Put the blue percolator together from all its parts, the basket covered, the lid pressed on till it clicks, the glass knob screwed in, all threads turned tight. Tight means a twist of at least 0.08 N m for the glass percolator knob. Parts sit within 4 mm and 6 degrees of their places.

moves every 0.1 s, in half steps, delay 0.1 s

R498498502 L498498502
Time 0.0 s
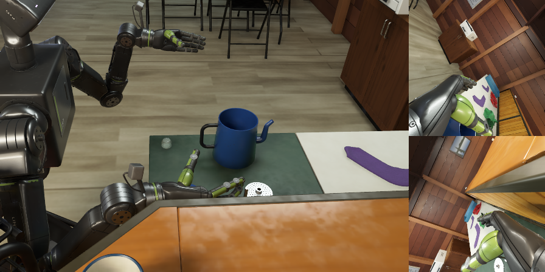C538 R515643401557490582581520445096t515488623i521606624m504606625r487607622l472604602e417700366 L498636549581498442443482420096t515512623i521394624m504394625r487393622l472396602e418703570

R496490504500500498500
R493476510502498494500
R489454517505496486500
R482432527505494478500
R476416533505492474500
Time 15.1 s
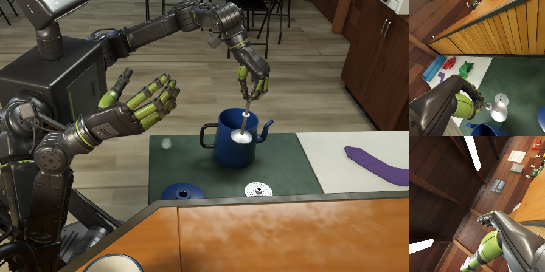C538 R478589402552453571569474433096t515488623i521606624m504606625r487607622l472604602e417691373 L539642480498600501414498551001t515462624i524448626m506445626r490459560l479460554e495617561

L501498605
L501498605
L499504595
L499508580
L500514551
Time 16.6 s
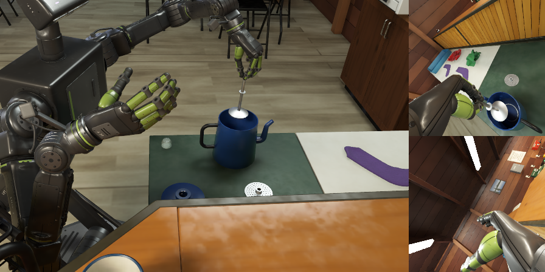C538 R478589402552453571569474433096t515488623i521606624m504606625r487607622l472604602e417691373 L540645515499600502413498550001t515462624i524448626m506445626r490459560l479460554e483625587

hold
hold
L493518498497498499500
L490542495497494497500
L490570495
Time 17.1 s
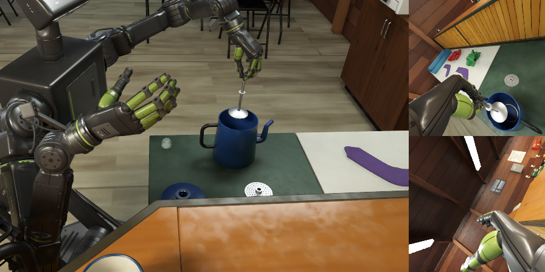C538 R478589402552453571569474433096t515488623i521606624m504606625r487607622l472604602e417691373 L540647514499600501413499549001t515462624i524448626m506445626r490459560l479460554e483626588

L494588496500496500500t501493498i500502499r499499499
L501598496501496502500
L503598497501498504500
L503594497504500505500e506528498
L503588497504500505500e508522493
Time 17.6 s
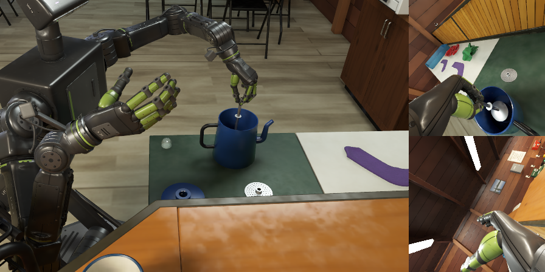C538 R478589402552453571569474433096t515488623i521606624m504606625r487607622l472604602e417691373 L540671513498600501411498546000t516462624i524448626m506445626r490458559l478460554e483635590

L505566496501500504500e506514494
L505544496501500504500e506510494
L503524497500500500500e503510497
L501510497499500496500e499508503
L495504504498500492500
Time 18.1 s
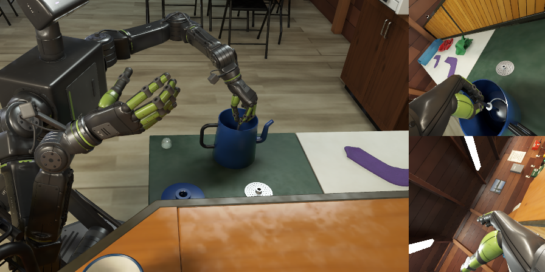C538 R478589402552453571569474433096t515488623i521606624m504606625r487607622l472604602e417691373 L541687512495600503411494546000t516462624i524448626m506445626r490458559l478460554e484639589

L488502508495500491500m499505497
L486504509496500493500
L487502506496500495500t500495499i499502500m500504498
L492498502t500499500i500501500m501501500
L496494501t500502500i500499500m501498501
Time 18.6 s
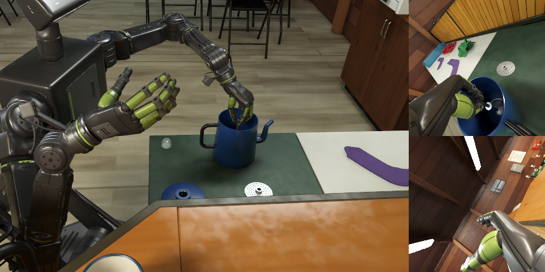C538 R478589402552453571569474433096t515488623i521606624m504606625r487607622l472604602e417691373 L540689513501600500411501546000t516461624i524448626m506446625r490458559l478460554e481641593

L500482500503500501500t500503500i500495500m500496501
L500470500503500503500t500505500i500491501m500494500
L499464498501500504500t499518499i500478500m500481499r500502503l500500502
L497466499501500504500i499482499m500482499l500500503
L498478501t499513500m500487500r500502504
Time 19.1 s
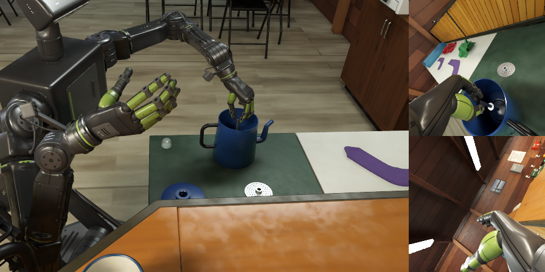C538 R478589402552453571569474433096t515488623i521606624m504606625r487607622l472604602e417691373 L539684513499600500411499546017t516469625i525437627m507437625r490458560l478460554e481639592

L498492501m500496500r500501503
Ll500500502
Lr500500502
L498496501
L497482499r500499502
L495470491t500494500i500505500m500505500l501501501
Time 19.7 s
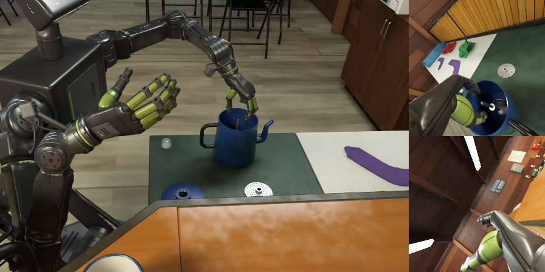C538 R478589402552453571569474433096t515488623i521606624m504606625r487607622l472604602e417691373 L539681513498600501411498546042t515482625i524425625m507424625r490460565l478460558e482639592

L484468463497504503500
L472474433492508507500t500494500m500505500
L463486413490510508500t500497499i500501500m500501500e531490460
L458498404490510508500t501494499i500503500m500502500r500500497l500500498e534490451
L458504402490510508500t500498500i500501500m500501500r500500499l501500500
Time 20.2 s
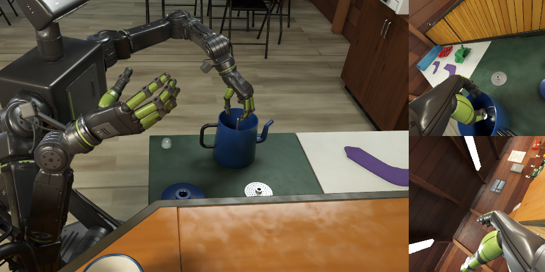C538 R478589402552453571569474433096t515488623i521606624m504606625r487607622l472604602e417691373 L534675500494600496414497550031t515476625i524430625m506430625r490460566l479461559e487636585

L458506402490512508500t500496499i500502499m500502499r500500498l500500499
L458502402487512506500t500503500i501500500m500501500r500500501l500500501
L458504404488510508500i500500501r500500501
L459504406488510508500i500499501m500500501e528504436
L458506404488510508500e526504431
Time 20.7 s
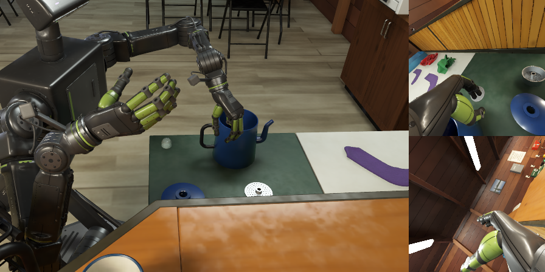C538 R478589402552453571569474433096t515488623i521606624m504606625r487607622l472604602e417691373 L523677473487598488420496559028t515474624i524431625m506431625r490460565l478461559e496637570

L461508406488510508500e522508432
L458512404488512508500
L459516406486514509500
L461520407484514507500
L463530411484514509500
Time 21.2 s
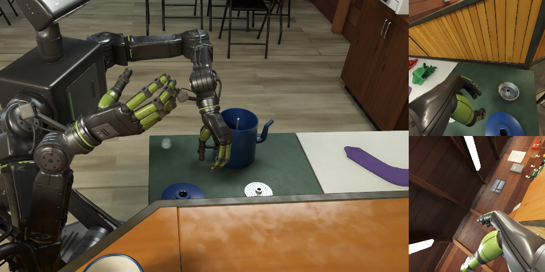C538 R478589402552453571569474433096t515488623i521606624m504606625r487607622l472604602e417691373 L511680446476595480427497568029t515475624i524431626m506431626r490460566l478461559e502640551

L461538414486514509500e503540432
L463548419496508499500e499526427
L466560427505502490500e495518420
L472574446510500486500e492522429
L481578466512500486500
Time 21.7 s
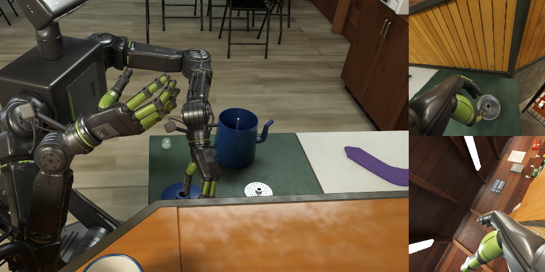C538 R478589402552453571569474433096t515488623i521606624m504606625r487607622l472604602e417691373 L502690425471592476434499575029t515475624i524431626m506431626r490460566l478461559e502648530

L491564486509500489500
L495542497506500492500
L499520503
hold
hold
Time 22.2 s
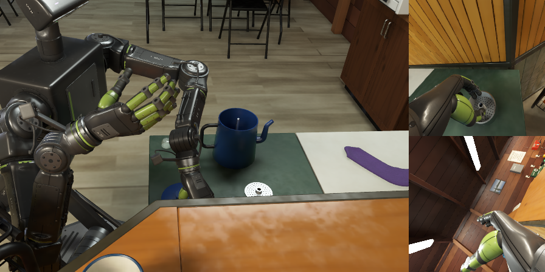C538 R478589402552453571569474433096t515488623i521606624m504606625r487607622l472604602e417691373 L499707418480597483434499575029t515475624i524431626m506431626r490460566l478461559e500654522

hold
hold
hold
L499496504
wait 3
L499502503504500494500
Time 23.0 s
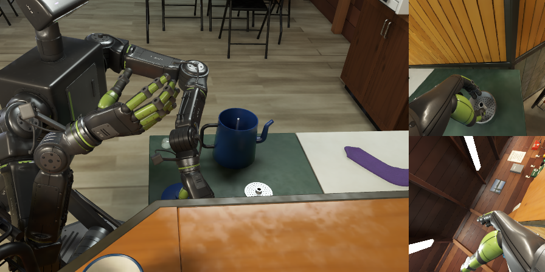C538 R478589402552453571569474433096t515488623i521606624m504606625r487607622l472604602e417691373 L499707418480597483434499575029t515475624i524431626m506431626r490460566l478461559e500654522

L500510500511500488500
L499516496517500480500
L496522495520502477500t500497501i500503500m500503500
L499528496518500479500t500497500i500503499m500503499
L500532500512500486500t500497500i500503500m500502500
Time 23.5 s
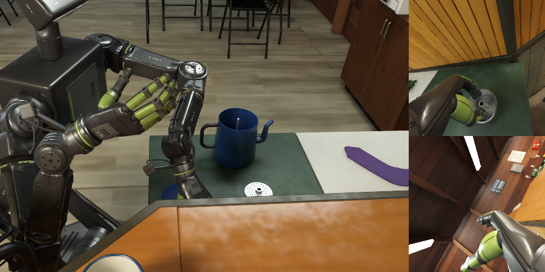C538 R478589402552453571569474433096t515488623i521606624m504606625r487607622l472604602e417691373 L500711418493600494434500575028t515475624i524431626m506432626r490460566l478461559e499652515

L499528503506500492500t500496499i500503499m500502499e493504485
L499520503t500496500i500504500m500504500
L499510503i500505500m500505500
L499506503t500497500
Lt499497500i500504500m500505500
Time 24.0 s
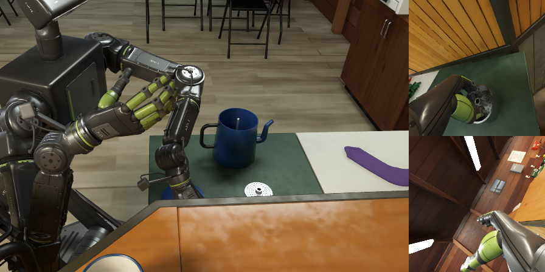C538 R478589402552453571569474433096t515488623i521606624m504606625r487607622l472604602e416691373 L501718418500600500434500575017t516469624i524437625m506437625r490460566l478461559e497653511

Lt499497500i500505500m500505500
Lt500497500i500505500m500505500
Lt500501500i500503500m500499500
Lt501495499i499501499m500502499
Lt501492498i499501499m500503498r500500497l501500497
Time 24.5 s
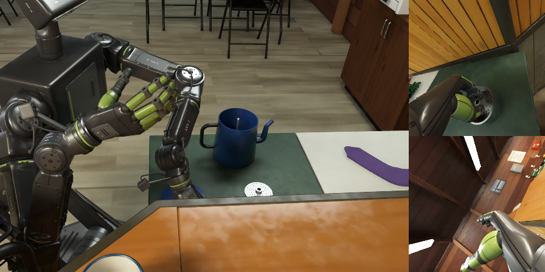C538 R478589402552453571569474433096t515488623i521606624m504606625r487607622l472604602e416691373 L501718417500600500434500575012t515469625i524442626m507442626r490460566l478461559e497653511

Lt500494498i499500499m500502499
Lt500495499i500502499m500503499r500500497
Li500503499r500499497l500499498
hold
hold
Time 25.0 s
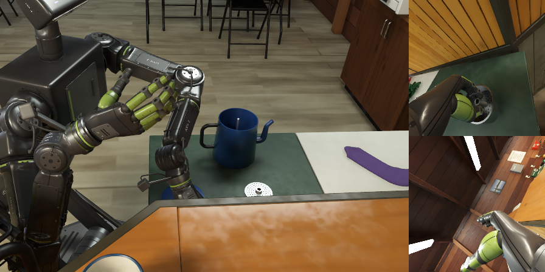C538 R478589402552453571569474433096t515488623i521606624m504606625r487607622l472604602e416691373 L501718417500600500434500575011t515467624i524441625m507441625r490460563l479461556e497653511

L499480503
L499460503500498500500l500500499
L499430503500496500500t500494499r500499499
L500408506500494500500t500494498e506446506
L504392513500494500500e506436511
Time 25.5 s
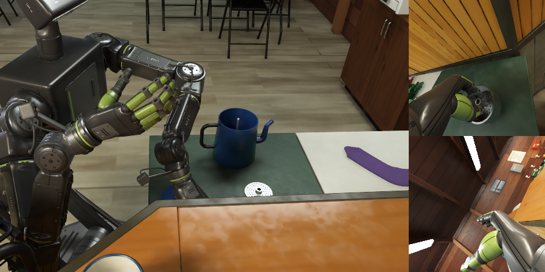C538 R478589402552453571569474433096t515488623i521606624m504606625r487607622l472604602e416691373 L501710418500600500433500574010t515467625i524441625m507442625r490459561l478460554e498649512

L507390523500494500500e506442517
L514394537500492500500t501496499e507442534
L519404553500492500500t502495499i499504499e507446548
L524416568500492500500i499505499e509458560
L531430580500492500500t502493498r500500499e508468571
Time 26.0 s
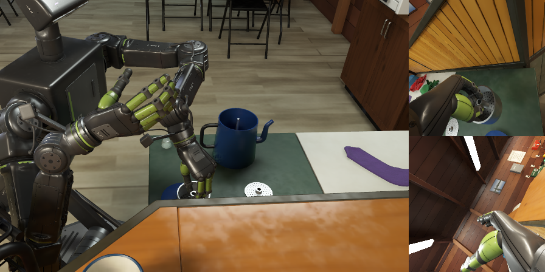C538 R478589402552453571569474433096t515488623i521606624m504606625r487607622l472604602e417691373 L504683425501600500428500569010t514467624i524441625m507443625r490458560l478460554e500633520

L537448593501492502500l501500499e506476584
L539464599501492502500r500500498e503486592
L540478603500494500500e499496593
L541488605500494500500t501495499e494504597
L541494605500494500500t501496499m500501500r500500501e487508597
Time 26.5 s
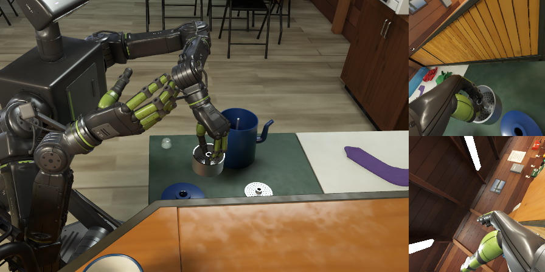C538 R478589402552453571569474433096t515488623i521606624m504606625r487607622l472604602e417691373 L514670450500600500423500564009t515466624i524441626m507443625r490458558l479460553e501628543

L539498605500494500500l500500501e482512592
L539498605500494500500e475512592
L541498605500494500500i499504499
L541498606502494499500
L541498605502494499500
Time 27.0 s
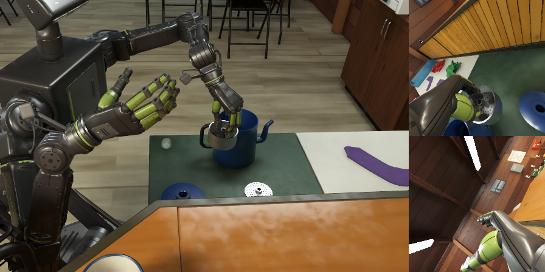C538 R478589402552453571569474433096t515488623i521606624m504606625r487607622l472604602e417691373 L525670478500600499420501560010t515467624i524441626m507443625r490458559l479460554e495631569

L541498605500494500500
L540500603500492500500e458508564
L536504596
L531506582502494499500
L519512553
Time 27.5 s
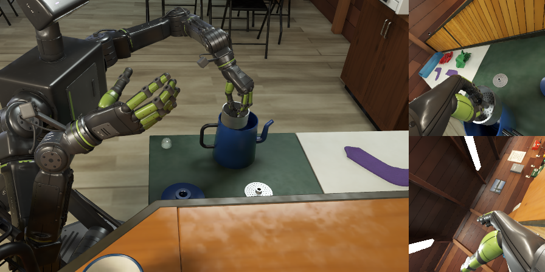C538 R478589402552453571569474433096t515488623i521606624m504606625r487607622l472604602e417691373 L536670505500600500416500555010t515467624i524441626m507443625r490458559l479460554e484635588

L508516525
L502510508
hold
L497498499
hold
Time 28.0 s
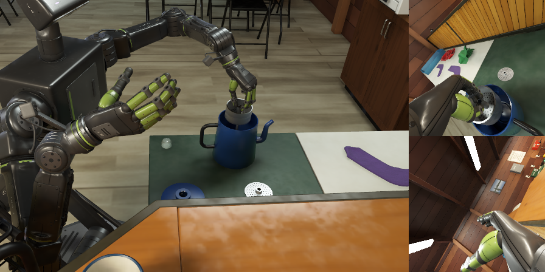C538 R478589402552453571569474433096t515488623i521606624m504606625r487607622l472604602e417691373 L540673513500600500415500553010t515467624i524441626m507443625r490458559l479460554e481637592

hold
hold
L497498499
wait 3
L498500501497500499500
L499502504493500498500
